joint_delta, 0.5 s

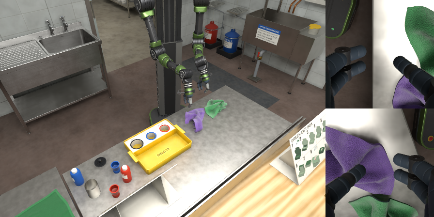R joints -24 18 74 -15 -56 -154, 601 -8 103, -2 2 -100, -100 -6 2, 36, tips 0 -27 146, 12 26 147, -12 26 147. L joints -15 -9 106 -24 -66 -138, 459 158 103, 0 -2 -100, 92 38 -1, 36, tips 0 27 145, 12 -26 146, -12 -26 146. Torso joints 816. Base. Camera 1880 -433 1216, -75 13 -65, 20 98 -3

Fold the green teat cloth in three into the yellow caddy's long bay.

R492496498519525442501t500500500i500500500m500500500 L493481511513527452501t500500500i500500500m500500500
